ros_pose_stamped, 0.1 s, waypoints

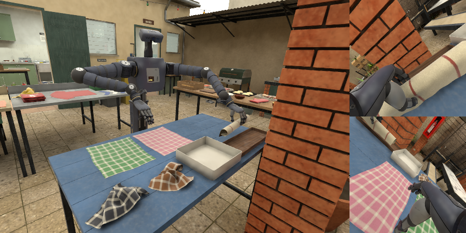R 412 -264 131, 7 1 -100, 98 17 7, 96, tips 15 -12 123, 21 106 124, 4 107 125, -12 107 122, -28 104 102. L 775 258 112, 24 1 -97, -97 -3 -24, 43, tips 17 -13 125, 22 -71 126, 4 -71 126, -12 -70 121, -28 -65 109. Base. Camera 1324 -852 529, -70 64 -32, 67 74 4
right_pose: {position: {x: 0.4123, y: -0.2644, z: 0.1307}, orientation: {x: 0.642, y: 0.766, z: 0.029, w: 0.024}}
right_gripper: {position: 0.0960}
right_thumb: {thumb_x: 0.0148, thumb_y: -0.0120, thumb_z: 0.1231}
right_index: {index_x: 0.0213, index_y: 0.1057, index_z: 0.1238}
right_middle: {middle_x: 0.0044, middle_y: 0.1066, middle_z: 0.1253}
right_ring: {ring_x: -0.0124, ring_y: 0.1068, ring_z: 0.1218}
right_little: {little_x: -0.0277, little_y: 0.1042, little_z: 0.1023}
left_pose: {position: {x: 0.7752, y: 0.2578, z: 0.1120}, orientation: {x: -0.712, y: 0.692, z: -0.083, w: 0.088}}
left_gripper: {position: 0.0426}
left_thumb: {thumb_x: 0.0168, thumb_y: -0.0130, thumb_z: 0.1247}
left_index: {index_x: 0.0217, index_y: -0.0706, index_z: 0.1263}
left_middle: {middle_x: 0.0036, middle_y: -0.0706, middle_z: 0.1260}
left_ring: {ring_x: -0.0122, ring_y: -0.0696, ring_z: 0.1211}
left_little: {little_x: -0.0277, little_y: -0.0647, little_z: 0.1088}
base: {forward: 0.0000, left: 0.0000, turn_left: 0.000}

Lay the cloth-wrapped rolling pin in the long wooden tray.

right_pose: {position: {x: 0.4123, y: -0.2646, z: 0.1307}, orientation: {x: 0.642, y: 0.766, z: 0.029, w: 0.024}}
right_thumb: {thumb_x: 0.0154, thumb_y: -0.0120, thumb_z: 0.1233}
right_index: {index_x: 0.0214, index_y: 0.1057, index_z: 0.1238}
right_middle: {middle_x: 0.0043, middle_y: 0.1066, middle_z: 0.1250}
right_ring: {ring_x: -0.0124, ring_y: 0.1067, ring_z: 0.1218}
right_little: {little_x: -0.0276, little_y: 0.1043, little_z: 0.1024}
left_pose: {position: {x: 0.7746, y: 0.2580, z: 0.1129}, orientation: {x: -0.713, y: 0.691, z: -0.087, w: 0.084}}
left_gripper: {position: 0.0290}
left_thumb: {thumb_x: 0.0178, thumb_y: -0.0481, thumb_z: 0.1167}
left_index: {index_x: 0.0205, index_y: -0.0514, index_z: 0.1208}
left_middle: {middle_x: 0.0040, middle_y: -0.0597, middle_z: 0.1227}
left_ring: {ring_x: -0.0128, ring_y: -0.0680, ring_z: 0.1213}
left_little: {little_x: -0.0277, little_y: -0.0649, little_z: 0.1096}
base: {forward: 0.0137, left: 0.0000, turn_left: 0.000}
